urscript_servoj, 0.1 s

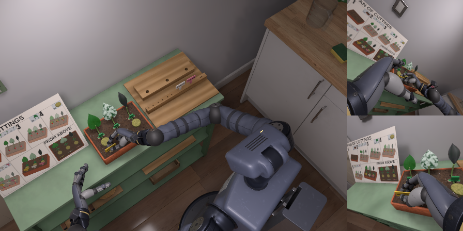R joints 57 8 -69 89 11 -58 115, 621 147 92, 26 74 -62, 95 -31 3, 2, tips 15 37 124, 24 54 125, 6 55 125, -10 41 56, -22 42 51. L joints 27 26 29 102 87 -93 44, 516 303 254, 1 -98 -19, -100 -2 6, 96, tips 15 12 123, 21 -106 124, 4 -106 125, -13 -107 122, -28 -104 102. Torso joints 617. Base. Camera 56 451 1480, 29 -38 -88, -78 -63 2
servoj([0.9895, 0.1481, -1.2006, 1.5514, 0.1935, -1.0184, 1.9998]) # right
rq_move(249) # right
set_thumb([0.015, 0.037, 0.124]) # right
set_index([0.024, 0.054, 0.125]) # right
set_middle([0.006, 0.055, 0.125]) # right
set_ring([-0.010, 0.041, 0.056]) # right
set_little([-0.022, 0.042, 0.051]) # right
servoj([0.4770, 0.4526, 0.5139, 1.7790, 1.5209, -1.6207, 0.7748]) # left
rq_move(0) # left
set_thumb([0.015, 0.012, 0.123]) # left
set_index([0.021, -0.106, 0.124]) # left
set_middle([0.004, -0.106, 0.125]) # left
set_ring([-0.013, -0.107, 0.122]) # left
set_little([-0.028, -0.104, 0.102]) # left
set_torso([0.617])
set_base([0.000, 0.000, 0.0000])

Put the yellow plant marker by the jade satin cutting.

rq_move(227) # right
set_thumb([0.015, 0.031, 0.124]) # right
set_index([0.024, 0.061, 0.125]) # right
set_middle([0.006, 0.061, 0.125]) # right
set_ring([-0.010, 0.041, 0.058]) # right
set_little([-0.022, 0.041, 0.053]) # right
set_base([0.000, 0.000, 0.0001])
